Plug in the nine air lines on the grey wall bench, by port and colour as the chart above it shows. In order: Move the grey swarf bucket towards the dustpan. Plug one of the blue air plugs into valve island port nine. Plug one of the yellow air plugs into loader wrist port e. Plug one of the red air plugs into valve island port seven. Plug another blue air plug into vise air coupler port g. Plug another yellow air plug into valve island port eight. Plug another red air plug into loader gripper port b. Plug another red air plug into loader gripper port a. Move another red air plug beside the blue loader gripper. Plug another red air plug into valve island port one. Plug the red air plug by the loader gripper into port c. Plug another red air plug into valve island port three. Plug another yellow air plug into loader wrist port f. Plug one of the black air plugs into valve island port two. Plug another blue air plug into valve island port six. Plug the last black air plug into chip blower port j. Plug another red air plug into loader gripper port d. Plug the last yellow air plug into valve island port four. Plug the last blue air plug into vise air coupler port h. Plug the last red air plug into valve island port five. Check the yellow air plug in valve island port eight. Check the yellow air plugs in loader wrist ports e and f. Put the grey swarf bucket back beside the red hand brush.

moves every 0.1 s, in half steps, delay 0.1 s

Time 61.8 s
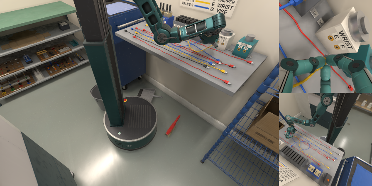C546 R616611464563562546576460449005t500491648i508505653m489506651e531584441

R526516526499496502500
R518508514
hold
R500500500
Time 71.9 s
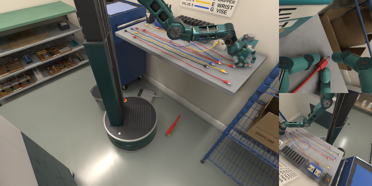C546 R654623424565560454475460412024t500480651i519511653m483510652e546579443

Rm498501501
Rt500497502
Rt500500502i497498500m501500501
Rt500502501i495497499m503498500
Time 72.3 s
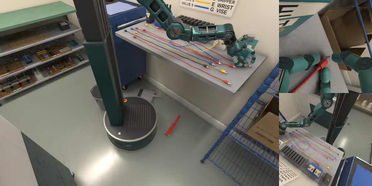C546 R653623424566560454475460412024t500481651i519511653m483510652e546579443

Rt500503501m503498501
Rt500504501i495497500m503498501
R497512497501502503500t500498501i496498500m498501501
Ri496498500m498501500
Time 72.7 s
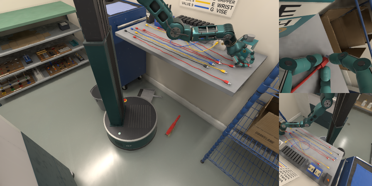C546 R653624424566560455475460412015t500485652i514508652m486508652e546579443

Ri495497500
hold
Ri495497500
Ri495497500
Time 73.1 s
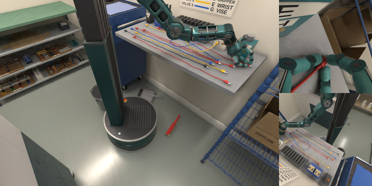C546 R653624424566560454474461412012t500484652i509505653m486508652e546579443

Rt500504498i493496495m506497497
Rt500516492i480489485m520489488
Rt500526485i471483472m531482476
Rt500526483i470482470m531482474
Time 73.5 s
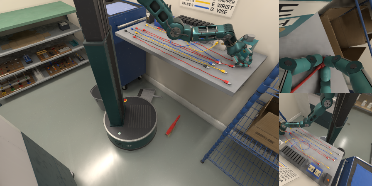C546 R653624424566560454474461412005t500486651i504502651m488507651e546579443

R495514502
Rt500522485i472484473
hold
hold
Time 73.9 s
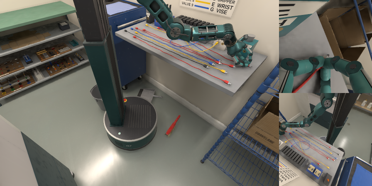C546 R653623424566560454474460412000t500490649i502501648m489506651e546579443

Ri507504504
hold
hold
R497514501
hold
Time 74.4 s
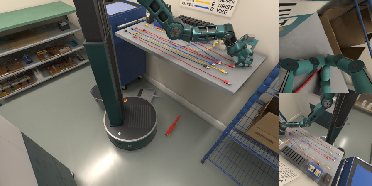C546 R653624424565560454474460412004t500491649i508505652m489506650e546579443

hold
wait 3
R497492501
R497468503501496503500
R486442507500486500500
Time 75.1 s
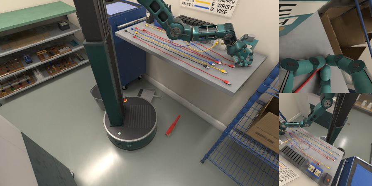C546 R653623424565561454475461412004t500491649i508505652m489506650e546579443

R471432511500474500500
R455430518500462500500
R448432525500452500500
R443436530500446500500
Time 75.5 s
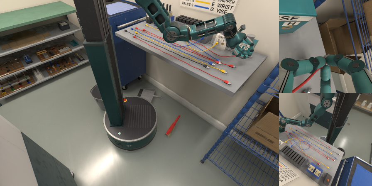C546 R647609427573561469493461408004t500491649i508505652m489506650e541582441

R443442536500444500500
R432454551500446500500
R420468570500450500500
R413486584500456500500
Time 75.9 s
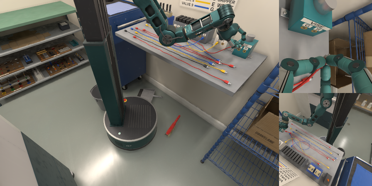C546 R634598437580560498528460412004t500491649i508505652m489506650e536586437

R412502593500460500500
R412512597500464500500
R412514597500466500500
R412514597502468501500
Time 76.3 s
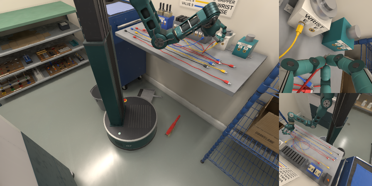C546 R616598456578560519550460423004t500491649i508505652m489506650e527592442

R412514597503468499500
R415516596503470497500
R420518594502470496500
R438526587499472502500
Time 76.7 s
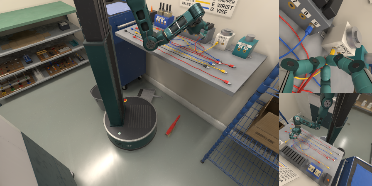C546 R598601476573559535564460435004t500491649i508505652m489506650e514597447

R457532579498474506500
R477536568496478509500
R488536558494482508500
R500532550495486507500
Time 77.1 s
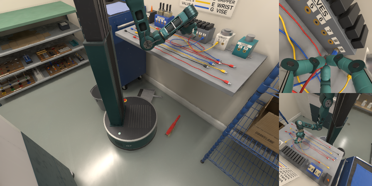C546 R590608492564562546576461448004t500491649i508505652m489506650e509598451

R507528544498490504500
R516522538499494502500
R521518527
R517508516
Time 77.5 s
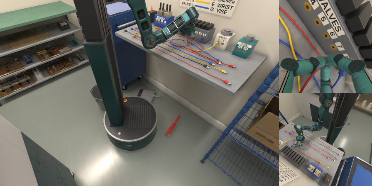C546 R592614501559565548580462453004t500491649i508505652m489506650e513597454

R507502505
hold
hold
hold
